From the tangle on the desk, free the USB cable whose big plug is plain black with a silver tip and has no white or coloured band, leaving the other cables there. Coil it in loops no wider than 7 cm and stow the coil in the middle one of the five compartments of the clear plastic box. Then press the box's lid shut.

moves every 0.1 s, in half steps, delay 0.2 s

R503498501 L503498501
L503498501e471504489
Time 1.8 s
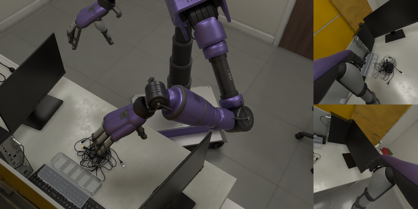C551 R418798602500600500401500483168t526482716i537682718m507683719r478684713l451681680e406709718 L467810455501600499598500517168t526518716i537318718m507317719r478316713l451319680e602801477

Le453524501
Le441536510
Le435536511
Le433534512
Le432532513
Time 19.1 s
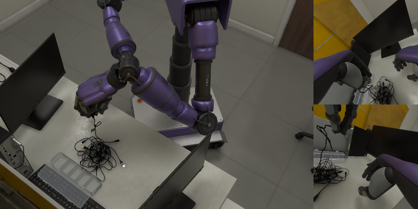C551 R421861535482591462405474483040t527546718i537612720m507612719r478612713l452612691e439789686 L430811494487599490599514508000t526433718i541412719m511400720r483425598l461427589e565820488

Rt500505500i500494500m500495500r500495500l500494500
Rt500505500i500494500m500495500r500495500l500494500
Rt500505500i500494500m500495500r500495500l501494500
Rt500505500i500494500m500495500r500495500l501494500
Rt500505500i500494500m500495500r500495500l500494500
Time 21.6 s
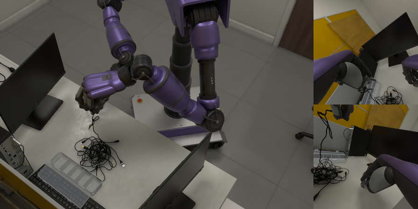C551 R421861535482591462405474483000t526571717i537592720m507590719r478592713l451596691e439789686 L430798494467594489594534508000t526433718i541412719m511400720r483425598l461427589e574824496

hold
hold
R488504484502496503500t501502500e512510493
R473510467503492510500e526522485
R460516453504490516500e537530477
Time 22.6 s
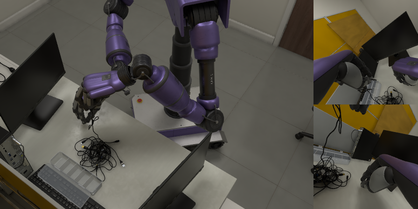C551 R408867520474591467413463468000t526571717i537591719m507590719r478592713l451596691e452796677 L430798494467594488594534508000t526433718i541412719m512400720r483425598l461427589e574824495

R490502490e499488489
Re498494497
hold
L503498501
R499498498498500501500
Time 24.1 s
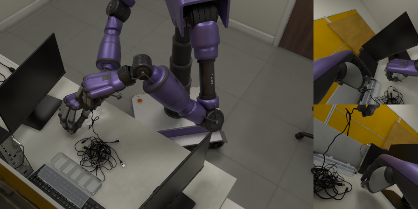C551 R393867505468574441440436452000t526571717i537591719m507590719r478592713l451596691e452800681 L430798494467594488594534508000t526433718i541412719m512400720r483425598l461427589e574824495

hold
hold
hold
hold
R525496511496506509500
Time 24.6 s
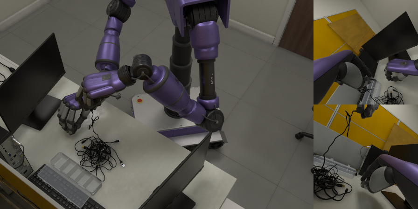C551 R393867505468573440440435453000t526571717i537591719m507590719r478592713l451596691e453800681 L430798494467594488594534508000t526433718i541412719m512400720r483425598l461427589e574824495

R551494522495510519500
R574502523491512525500e551542492
R575510515490514526500e571542479
R563520506490512524500e579540469
R546520500494508517500e562522468
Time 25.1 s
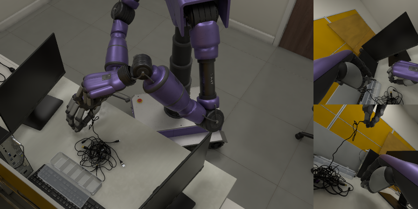C551 R407867509450562439449422463000t526571717i537591719m507590719r478592713l451596691e463810683 L430798494467594488594534508000t526433718i541412719m512400720r483425598l461427589e574824495

R524510498e529504474
hold
hold
hold
hold
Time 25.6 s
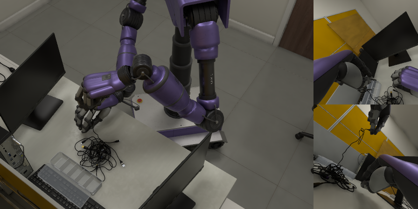C551 R410869509445558440453419466000t526571717i537591719m507590719r478592713l451596691e471814680 L430798494467594488594534508000t526433718i541412719m512400720r483425598l461427589e574824495

hold
R485484502505496509500
R464470502511492515500
R446460498516488521500
R440460495517486522500e450466501
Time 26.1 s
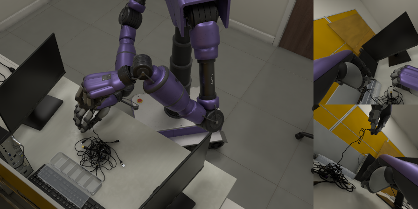C551 R407866509443557440458418461000t526571717i537591719m507590719r478592713l452596691e467812681 L430798494467594488594534508000t526433718i541412719m512400720r483425598l461427589e574824495

R441466492518486524500e463468495
R444474490518488524500
R456480490513490520500
R470486492508492514500
R487492498
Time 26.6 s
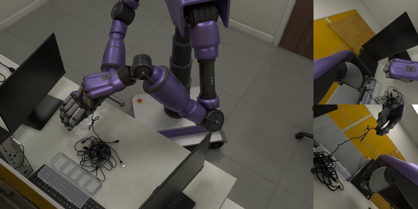C551 R391859506438555443481420444000t526571717i537591719m507590719r478592713l451596691e457804681 L430798494467594488594534508000t526433718i541412719m512400720r483425598l461427589e574824495

R498494501
hold
hold
hold
hold
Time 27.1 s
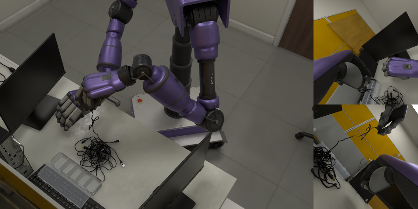C551 R389858506438554443484420442000t526571717i537591719m507590719r478592713l451596691e456803681 L430798494467594488594534508000t526433718i541412719m512400720r483425598l461427589e574824495

R504496503501500502500
R505496504
hold
hold
hold
R502498499501498490500
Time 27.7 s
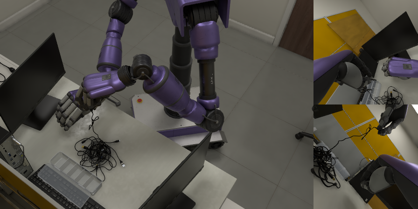C551 R389858506437553443484420442000t526571717i537591719m507590719r478592713l451596691e456803681 L430798494467594488594534508000t526433718i541412719m512400720r483425598l461427589e574824495

R497500499503494477500
R494500501504492470500
R494502501505492468500 Lt501487496i499503499m499512494
R495502498504492466500
R494504494504490466500e469462485
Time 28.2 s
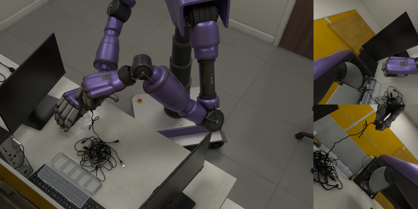C551 R388861505455568443469428438000t526571717i537591719m507590719r478592713l451596691e452801684 L430798494467594488594534508000t527433718i541411720m512401720r483425598l461427589e574824495

R493510492505490468500
R492512491505492468500
R495514487507492467500
R495516487506492469500
R495512491505494476500
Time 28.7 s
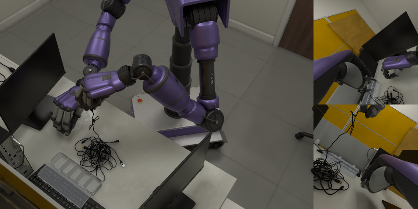C551 R388867502485581443454443432000t526571717i537591719m507590719r478592713l451596691e444790679 L430798494467594488594534508001t527433718i541411720m511401720r483425598l461427589e574824495

R498506497505496484500
R500496500502500492500
hold
hold
hold
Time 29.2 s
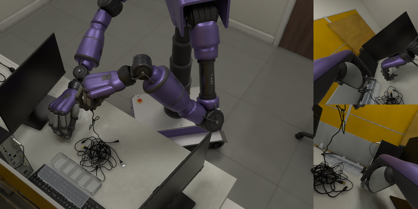C551 R388870500496583444450450430000t526571717i537591719m507590719r478592713l451596691e442782673 L430798494467594488594534508001t527433718i541411720m511401720r483425598l461427589e574824495

hold
hold
R500494500
hold
hold
hold
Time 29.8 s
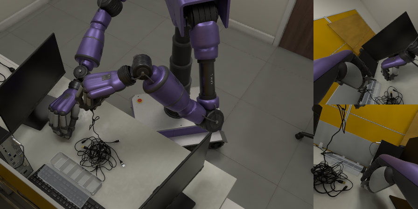C551 R388870500495583444450450429000t526571717i537591719m507590719r478592713l451596691e442782673 L430798494467594488594534508001t527433718i541411720m511401720r483425598l461427589e574824495

hold
hold
R507482505504506503500
R511476512509512504500
R516472516515516503500e469432481 Lt499487496i499504498m499510495
R519482517521518504500e482434471
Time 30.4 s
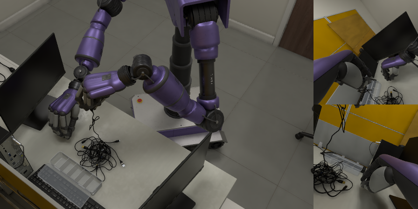C551 R388869501492584446448450431000t526571717i537591719m507590719r478592713l451596691e438778675 L430798494467594488594534508001t527433718i541411720m511401720r483425598l461427589e574824495

R524490514523518503500e495448462
R526496510523516503500e509468458
R521500509520512503500e518484462
R516500505517508502500e523494467
hold
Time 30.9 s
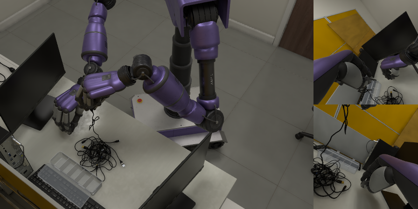C551 R392865506480590462436458435000t526571717i537591719m507590719r478592713l451596691e435769671 L430798494467594488594534508000t527433718i541411719m511401719r483425598l461427589e574824495

R507500501504500500500
hold
hold
hold
hold
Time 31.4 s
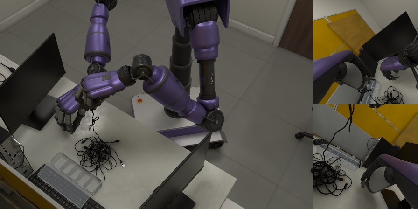C551 R393866506479592466435461434000t526571717i537591719m507590719r478592713l451596691e436768669 L430798494467594488594534507000t527433718i541411719m511401719r483425598l461427589e574824495

R512490518503510498500e505512502
R525480536508520493500e506524510
R539478545511528491500e518540508
R542484546513530490500e530546497
R543494540515532489500e537536479
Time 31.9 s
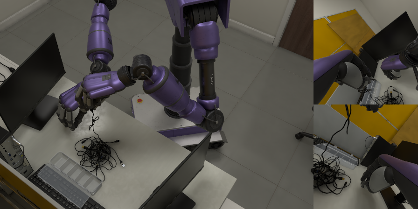C551 R397862513479594472426466442000t526571717i537591719m507590719r478592713l451596691e437773672 L430798494467594488594534507000t527433718i541411719m511401719r483425598l461427589e574824495

R538500536515530489500e533516468
R533502527513524490500
R526500518510516494500
R517500509507508496500
R506500503
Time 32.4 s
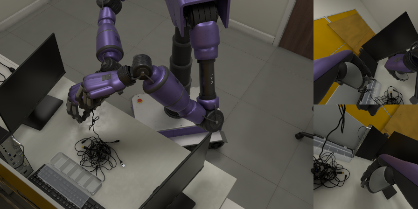C551 R406862522482597485411477460000t526571717i537591719m507590719r478592713l452596691e443779669 L430798494467594488594534508000t527433718i541411719m511401719r483425598l461427589e574824495

R503498501504500500500
hold
hold
R501498502500500500500 L515516498502506492500
R501500502 L525536495504514482500
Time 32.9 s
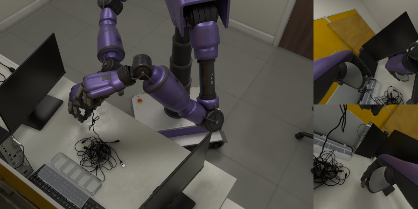C551 R407862523483598488411479460000t526571717i537591719m507590719r478592713l452596691e444778667 L430798494467594488594534507000t527433718i541411719m511401719r483425598l461427589e574824495

L534550490503518477500
L538556490504520475500e495472459
L544560493506520474500
L548562496506518474500
L553560496502516476500
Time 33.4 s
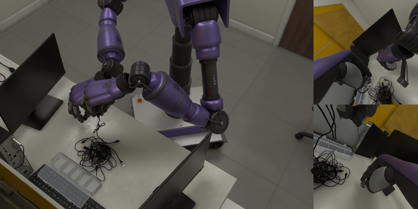C551 R407862523483598487411479460000t526571717i537591719m507590719r478592713l452596691e444778668 L441814493487599496599512490000t527433718i541411719m511401719r483425598l461427589e580818487

L558558497500514479500
L562556500500512484500
L565554502501510486500e525496504
L566554504501508486500
L564556503500506488500
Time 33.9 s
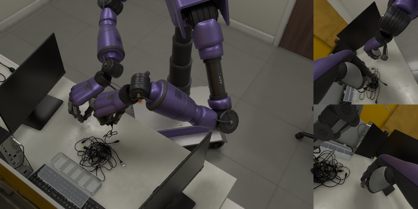C551 R407862523483598488411479460000t526571717i537591719m507590719r478592713l452596691e444778667 L456828492501600497598498479000t527433718i541411719m511401719r483425598l461427589e592814487

L562558504501506490500t498486496i499503499m499510496
L562562504501506493500
L561562503
L559564504
L557566503501500502500e542508550
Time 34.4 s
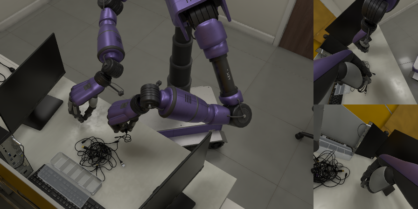C551 R407862523483598488411479460000t526571717i537591719m507590719r478592713l452596691e444778667 L474846493507600498596492474000t526432718i541411719m511401720r483425598l461427589e610813497

L553566500t499491497i499502499m500508496r499499499e537508550
L545560502501500502500m500509496
L531552503t499489496i499503499
L523544503500500500500t499487496m500510496
L520540503t499488496m499509496
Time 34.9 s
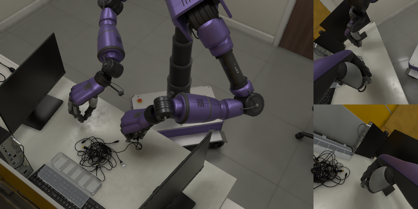C551 R407862523483598488411479460000t526571717i537591719m507590719r478592713l452596691e444778667 L485862493505600499596495474001t526433718i541411719m511401720r482425598l461427589e626813513

L517538502t499487496m499510496
L513538502m499510495
L511536503
L511530503i499504499e483516507
L508516502
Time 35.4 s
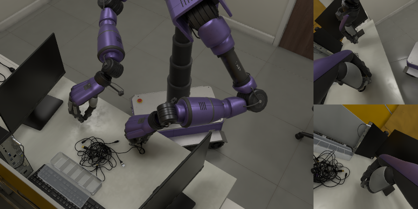C551 R407862523483598487411479460000t526571717i537591719m507590719r478592713l452596691e444778668 L488873493505600499596494474001t526433718i541411719m511401719r482425598l461427589e629813518

Lt499489496i499503499m500509496
Lt499490497i500502499m500508497
Li500501499
R500498500 Lt499490497
R497500495494494506500e505518509
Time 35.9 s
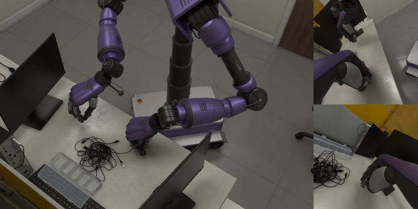C551 R407862523483598487411479460000t526571717i537591719m507590719r478592713l452596691e444778667 L489874494505600499596495474001t526433718i542411719m511401720r482425598l461427589e630814520

R491502489489488513500e510538522
R488506486486484517500e513550532
R488506482483482519500e514554538
R485508481479480521500e517556539
R485510481478480522500e519552538
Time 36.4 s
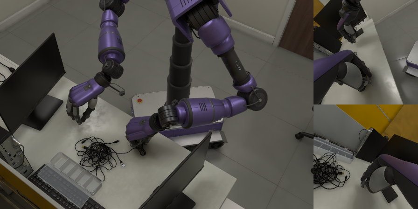C551 R403863519475594478418467453000t526571717i537591719m507590719r478592713l452596691e446787673 L489874494505600499596495474001t526433718i542411719m511401720r482425598l461427589e630814520

R483508482478480522500e513538532
R483508482478480519500
R480508481478482519500
R482508480478482519500e523534512
R485508481479480521500e534542508
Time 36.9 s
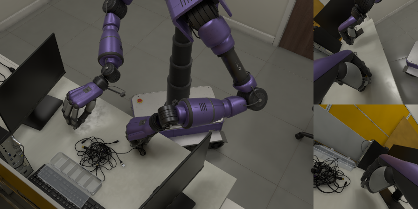C551 R396865511464582456438443446000t526571717i537591719m507590719r478592713l452596691e448795681 L489874494505600499596495474001t526433718i542411719m511401720r482425598l461427589e630813520

R485508485481482520500e535534501
R488508491483486514500e527518492
R494506494487490510500e520508487
hold
R503496501497500502500
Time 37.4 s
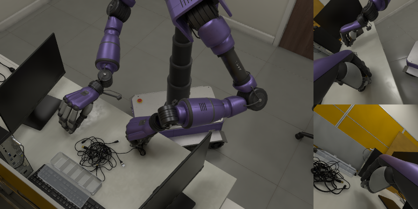C551 R393867506461571441454430445000t526571717i537591719m507590719r478592713l452596691e453802683 L489874494505600499596495474001t526433718i542411719m511401720r482425598l461427589e630813520

hold
hold
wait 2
R503494501
hold
hold
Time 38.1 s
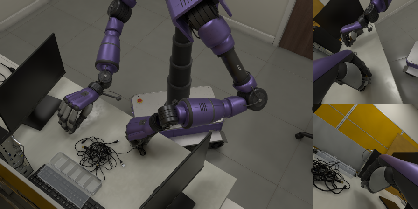C551 R393866506461570441454429446000t526571717i537591719m507590719r478592713l452596691e454802683 L489874494505600499596495474001t526433718i542411719m511401720r482425598l461427589e630813520

hold
R494488494504492500500
R485482485510484497500
R477476479515478494500
R478472478518474492500
R476466477517472493500
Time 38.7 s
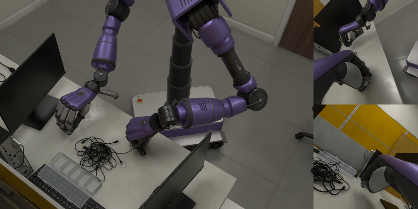C551 R390865503468574442458433438000t526571717i537591719m507590719r478592713l452596691e448796681 L489874494505600499596495474001t526433718i542411719m511401720r482425598l461427589e630813520

R478464478517474493500
R484472484513478495500
R489474488510486497500
R496484497
hold
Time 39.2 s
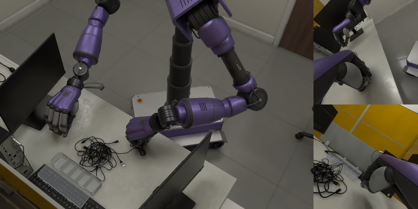C551 R385860497485584447470445422000t526571717i537591719m507590719r478592713l452596691e438775672 L489874494505600499596495474001t526433718i542411719m511401720r482425598l461427589e630813520

Lt500490497i499503499
hold
hold
hold
hold
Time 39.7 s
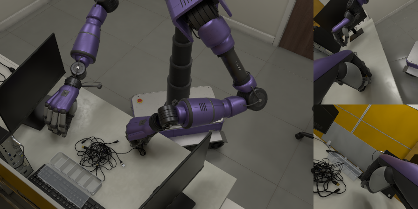C551 R385860498485584447470445422000t526571717i537591719m507590719r478592713l452596691e438773671 L489874494505600499596495474001t526433718i542411719m511401720r482425598l461427589e630813520

R506490499
hold
hold
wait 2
Lt500492498i499502500m500506497
Lt500497499i500501500m500502499
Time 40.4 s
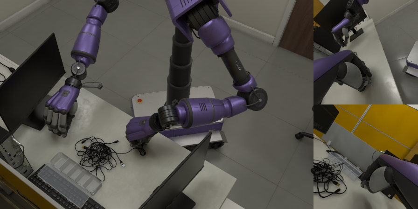C551 R385860497485584447470445422000t526571717i537591719m507590719r478592713l452596691e438773671 L489874494505600499596495474001t526433718i542411719m511401720r482425598l461427589e630813520

Lt500501500i500499500m500499500l500500501
Lt500502500i501496501m500498500l500500501
Lt500503500i501493501m500497500l501500500
Lt500504500i501492501m500496500l501500500
Lt500511499i499485499m500489499r500503507l502503506
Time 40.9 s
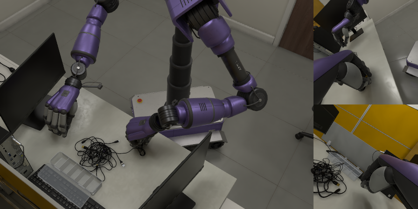C551 R385860497485584447470445422000t526571717i537591719m507590719r478592713l452596691e438773671 L489874494505600499596495474007t526436718i542407720m511398720r482425598l460427589e630813520

Lt500518500i499479500m500483500r500502506l501501506
Lt500515500i499482500m500487500r500503512l502503510
Li500489500m500494500r500501507l501501506
Lt500502500r500499506l500500505
Lr500500504l501500503
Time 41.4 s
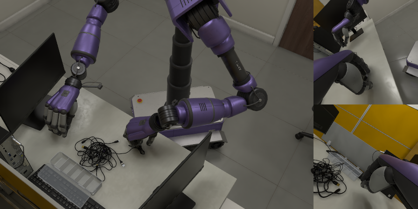C551 R385860497485584447470445422000t526571717i537591719m507590719r478592713l452596691e438773671 L489874494505600499596495474045t526454718i541384720m511381720r482428609l462430599e630813520

hold
Ll501501502
Lr500501502l501501502
Lr500501502
Lr500501502
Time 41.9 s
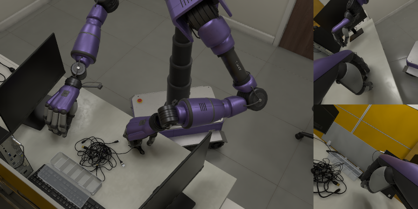C551 R385860497485584447470445422000t526571717i537591719m507590719r478592713l452596691e438773671 L489874494505600499596495474046t526454718i542383720m511381719r482429614l462431603e630813520

R506490503 L503496501
R521488513501498502500 L503476501
R539488529503498501500 L500456500
R554486543503498501500e465484540 L494442501
R563488552504498500500e467494551 L486438499501498502500
R569492553506496499500e474508556 L465438494501494502500
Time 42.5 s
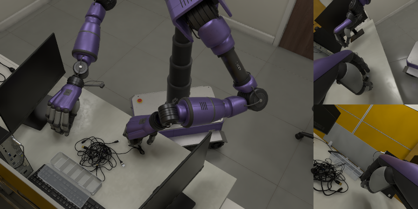C551 R390860502484584448470446422000t526571717i537591719m507590719r478592713l451596691e431769679 L488868493505600499596495474046t526454718i542383720m511382719r483429615l463431604e630812517

R570494552508494498500e482516554 L446440489502492503500
R569494551506494499500e487518551 L436446488502492503500
R565496546506494499500e492518543 L438452487500492504500
R553498537e498520533 L453464490500494504500
R537498525e500516521 L470476496500496504500
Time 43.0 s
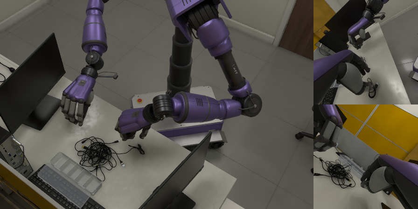C551 R408856516482585451472447420000t526571717i537591719m507590719r478592713l452596691e425775697 L476853491502600500598498480046t526454718i542383720m511381719r483429615l463431604e616816507

R518500513e498504505 L487488498
Re499494494 L497496499
hold
hold
Ri500499500 L503498501
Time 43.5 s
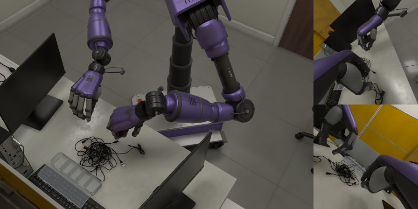C551 R414856521483586452473449418000t526571717i537591719m507590719r478592713l452596691e425778701 L469849490501600500598499482046t526454718i542382720m511381719r483429615l463431604e612817505

Rt520509499i501520505m500510505r500502501
Rt561533485i506580501m498551514r498521507l496509502
Rt580558461i510630473m498620500r492584505l484540502
Rt562576436i507624452m501650464r491632477l476579488
Rt512579428m503615450r495621458l483599462
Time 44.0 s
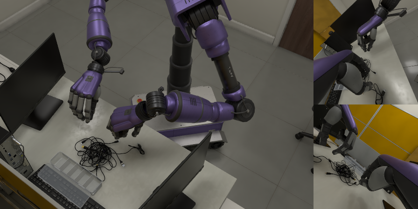C551 R414856521484586452473449418033t587601703i543672720m505649733r475623722l445610694e425777701 L469849490500600500598500482046t526454718i542382720m511381719r483429615l463431604e612817505

R502498503503500501500t491552451m503547469r499575454l491571461
Rt490523478i500508491m501515486r502517487l497527481
Rt497499502i494487513m500491507r501499501l500506494
Rt497475517i484435542m498434531r502461525l502487510
Rt480451523i485375547m500347510r506377519l513433525
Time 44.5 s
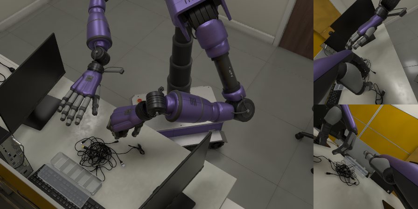C551 R414856521484586452473450418049t604678632i546745676m507761686r470744680l426706658e425777701 L469849490500600500598500482046t526454718i542382720m511381719r483429615l463431604e612817505

Rt455433513i492363524m503338445r511337459l528375493
Rt426430494i500408500m505396412r510377413l530383440
Rt432431488i500464494m503468437r505454420l508434426
Rt437433484i499494498r501496466l508487453
Rt442436484i499493498m500499495r501501491l505501487
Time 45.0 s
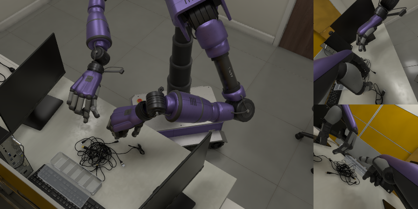C551 R414856521484587453473450417000t601646659i530594721m510578641r482570635l452569633e424776700 L469849490501600500598499482046t526454718i542382720m511381719r483429615l463431604e612817505

R502500499t441433481i499493498l502501495 Lt501500500i500499500
Rt444436484r500500498 Lt526490500i502478502m500492503r500501502
Rt471428472i498495498 Lt568459487i504431494m500454508r499500529l500502510
Rt479446491i498497499 Lt586426460i505392469m499399494r494454584l494487551
Rt487475498i496508503 Lt561403433i503400454m497379468r487363580l479427577
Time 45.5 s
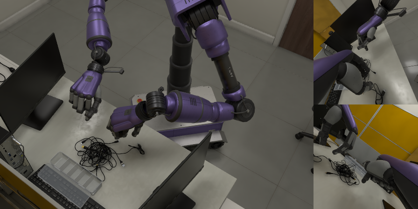C551 R414857521484587453473450418000t558611647i530581717m511576630r483570616l461568604e425776700 L470849490500600500598500482050t542449718i543369721m511376722r483430617l463432604e612817505

Rt483473498i495513504 Lt503401423i500442461m496403452r489330526l465372544
Rt483473501i494514504 Lt479437451i500476477r493370471l473372491
Rt484474499i494516505 Lt488477480i499495494m499490491r500457477l489437477
Rt484473501i492523509 Lt501505505i494516517m499518515r500496496l498485488
Rt484473500i492522508 Lt499528519i484569546m498581539r502546527l500509507
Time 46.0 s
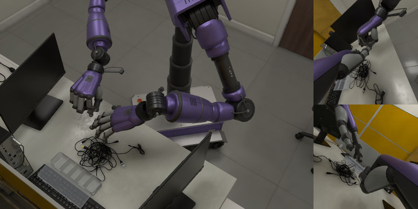C551 R414856521484587452473450418000t558602645i536553702m511576630r482570616l461568604e425776700 L469849490500600500598500482052t603321631i547252672m508234682r470255679l429294658e612817505

Rt484472503i491527510 Lt478549524i485626548m500655506r506620520l510562523
Rt485473501i490526511 Lt456568512i492636524m504659439r511660459l526623493
Rt485471504i489533515 Lt443569491i499589501m505596412r510617413l529619444
Rt485472501i489531514 Li500535495m503528439r506547424l509567431
Rt484471504i488535516 Lt477527493i500508498m501502482l508514453
